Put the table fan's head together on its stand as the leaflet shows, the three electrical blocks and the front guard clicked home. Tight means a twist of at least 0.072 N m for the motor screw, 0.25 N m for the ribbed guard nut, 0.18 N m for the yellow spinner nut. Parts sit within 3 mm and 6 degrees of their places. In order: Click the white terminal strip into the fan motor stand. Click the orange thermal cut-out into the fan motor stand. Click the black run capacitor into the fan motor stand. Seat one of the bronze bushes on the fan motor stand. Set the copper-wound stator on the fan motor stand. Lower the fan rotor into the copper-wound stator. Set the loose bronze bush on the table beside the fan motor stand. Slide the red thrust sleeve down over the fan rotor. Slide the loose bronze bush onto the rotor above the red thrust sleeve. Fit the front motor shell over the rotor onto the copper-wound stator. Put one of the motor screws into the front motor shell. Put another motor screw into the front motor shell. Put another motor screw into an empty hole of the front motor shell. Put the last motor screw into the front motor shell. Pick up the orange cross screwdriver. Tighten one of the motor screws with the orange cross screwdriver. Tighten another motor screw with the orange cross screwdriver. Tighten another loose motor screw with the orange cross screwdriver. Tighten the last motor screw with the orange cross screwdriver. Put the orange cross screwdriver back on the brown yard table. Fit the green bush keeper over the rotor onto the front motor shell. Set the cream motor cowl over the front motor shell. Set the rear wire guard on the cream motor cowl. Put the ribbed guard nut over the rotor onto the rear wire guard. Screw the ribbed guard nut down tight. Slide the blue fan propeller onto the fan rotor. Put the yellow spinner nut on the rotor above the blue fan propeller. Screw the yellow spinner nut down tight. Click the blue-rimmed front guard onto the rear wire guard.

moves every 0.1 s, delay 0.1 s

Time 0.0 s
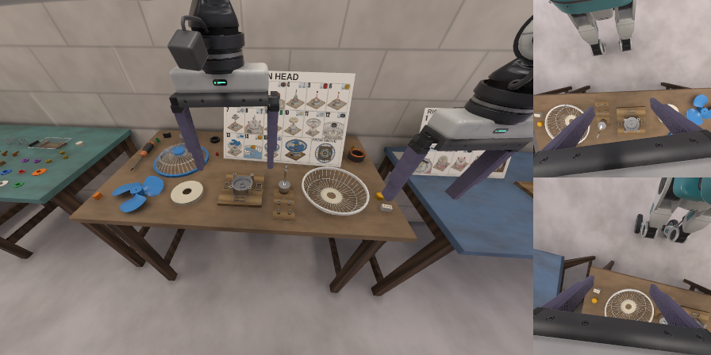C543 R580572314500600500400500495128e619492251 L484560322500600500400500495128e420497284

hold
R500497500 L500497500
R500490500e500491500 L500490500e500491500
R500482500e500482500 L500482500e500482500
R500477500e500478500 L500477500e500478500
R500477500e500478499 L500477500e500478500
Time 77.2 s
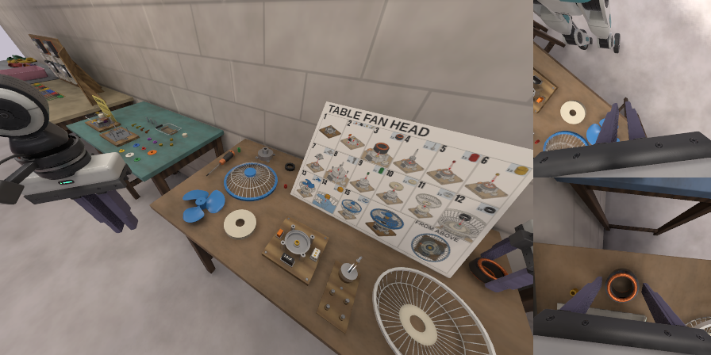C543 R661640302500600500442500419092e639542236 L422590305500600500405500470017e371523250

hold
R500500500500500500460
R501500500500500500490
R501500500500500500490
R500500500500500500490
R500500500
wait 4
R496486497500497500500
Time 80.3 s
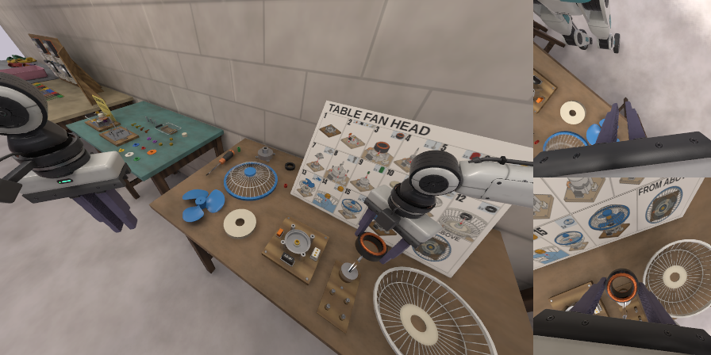C543 R569619310501600500547500412073e629536268 L422589305500600500405500470017e371523250

R448496516500484501500
R448496513501484501500
R447496511501483501500
R448500509500484500500e459499532
R452504507500485500500e459499527
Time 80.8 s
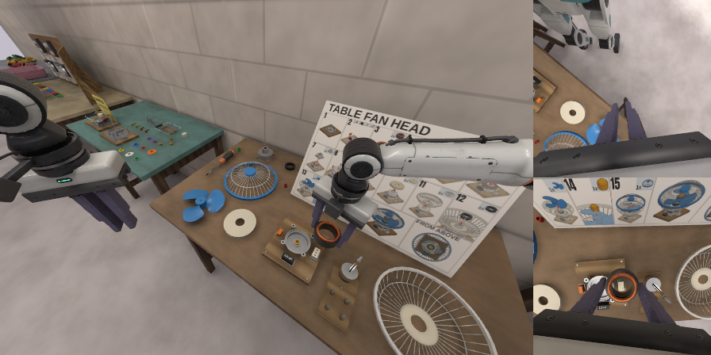C543 R537619319500600500574500433073e603535295 L422589305500600500405500470017e371523250

R467511505501488501500
R483515502501492501500
R494510501
R499503500500499500500
hold
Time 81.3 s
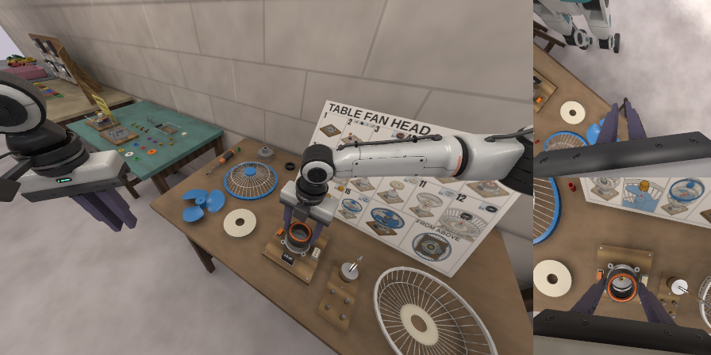C543 R524624320499600500584501445073e594538299 L422589305500600500405500470017e370523250

hold
hold
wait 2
R500505500
R500512500
R500515499
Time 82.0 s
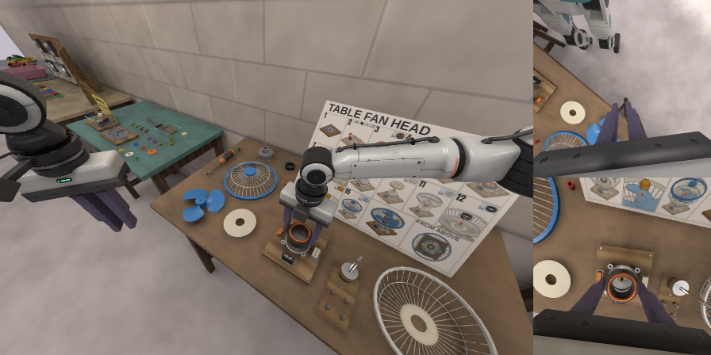C543 R525626320500600500584500445073e595538300 L422589305500600500405500470017e371523250

R500515500
R500512500
R500508500
hold
R500505499
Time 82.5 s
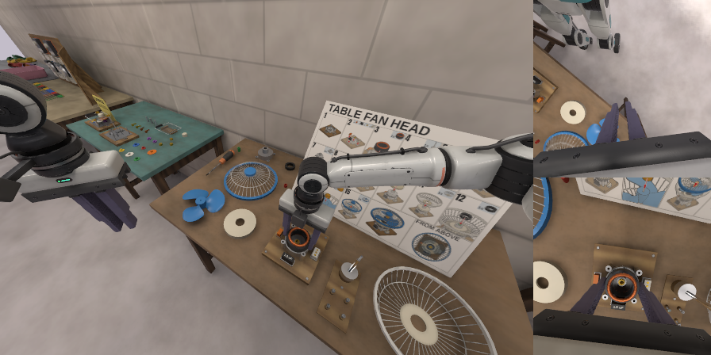C543 R525632321501600500584499445073e593542300 L422589305500600500405500470017e371523251

hold
hold
R500503499
R500501499
R500500499
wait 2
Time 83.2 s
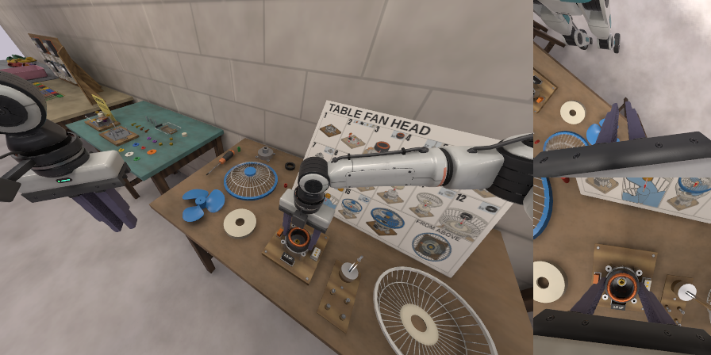C543 R525631320500600500584500445073e594542300 L422589305500600500405500470017e371523250

hold
hold
R499500500
hold
R499501499
hold
R500502499
hold
hold
R499501499
R499500499
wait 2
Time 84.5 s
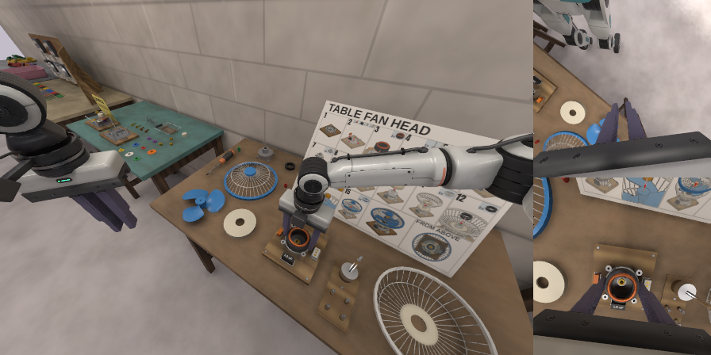C543 R525631320500600500584500446073e593542300 L422589305500600500405500470017e371523250

R500500499
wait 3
R500500500
hold
hold
R499500500
R499501500
hold
R500502499
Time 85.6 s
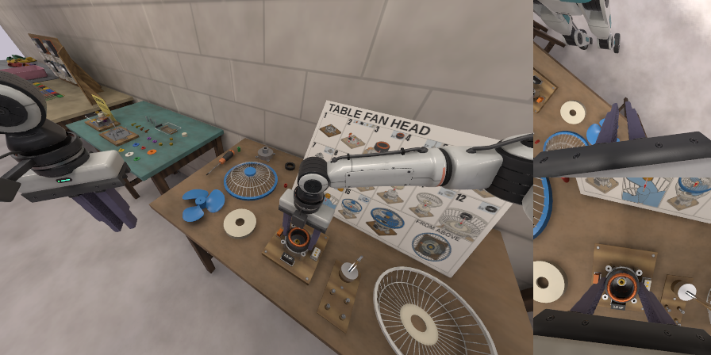C543 R525631320500600500584500446073e593542300 L422589305500600500405500470017e371523250

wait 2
R499501499
R498500499
R499500498
hold
R501499498
hold
R502499499
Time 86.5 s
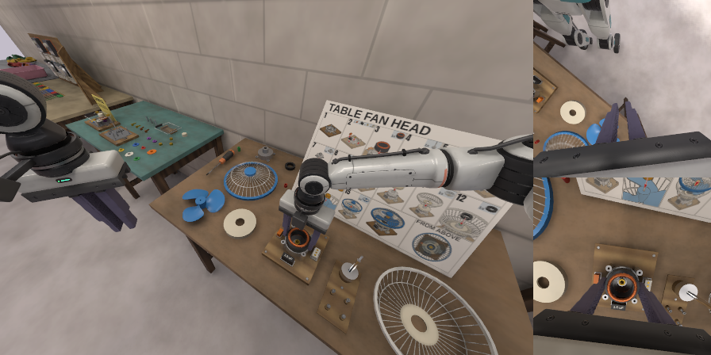C543 R525632320500600501584501445073e594542300 L422589305500600500405500470017e371523250

hold
R501499500
hold
R500498501
hold
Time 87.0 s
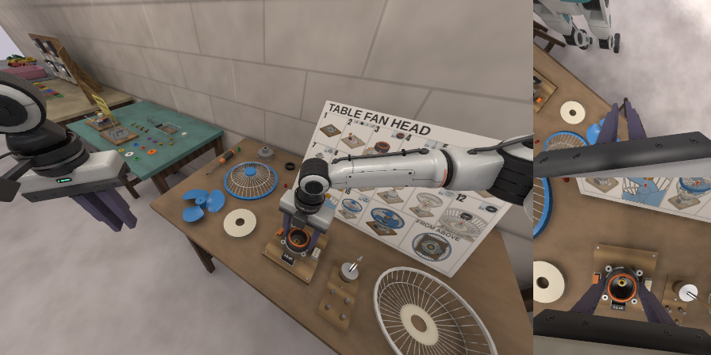C543 R525632320500600500584500445073e594542300 L422589305500600500405500470017e371523250

R499498500
hold
R499499499
R500500499
hold
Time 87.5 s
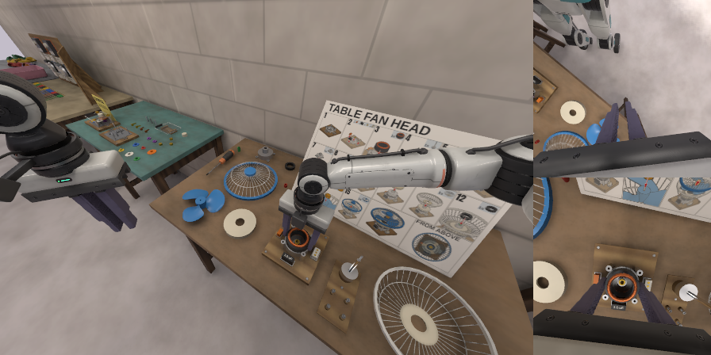C543 R524632320500600500584500445073e594542300 L422589305500600500405500470017e371523250

hold
hold
R500500499
R500501499
R500501499
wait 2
R500499499
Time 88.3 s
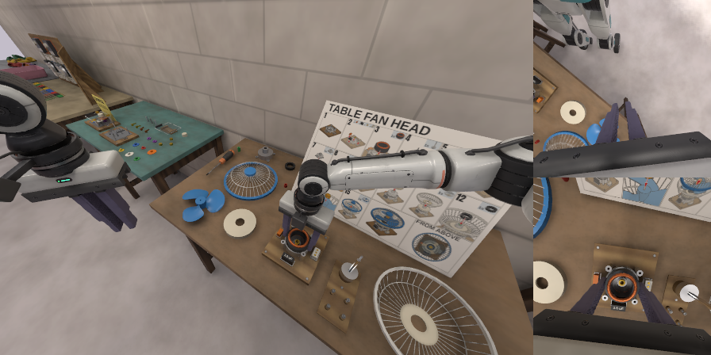C543 R524633320500600501584501445073e594543300 L422589305500600500405500470017e371523250

R500500499500500500510
hold
hold
hold
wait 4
R501486501e501488500
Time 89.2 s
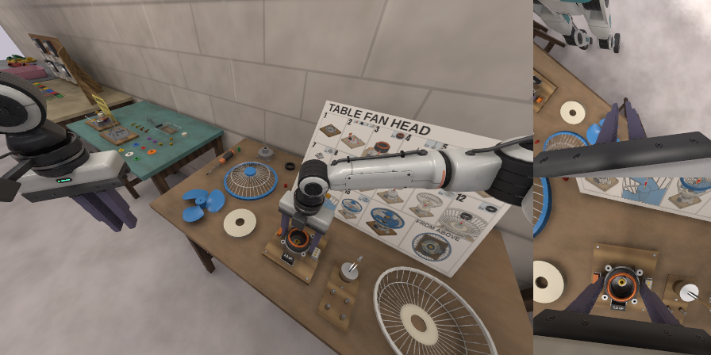C543 R524633320500600500584501445083e594543300 L422589305500600500405500470017e371523250

R501472500e504483498
R505468497500501500500e510484495
R512471492500503500460e514484492
R521471486499504500460
R528471481499504500460
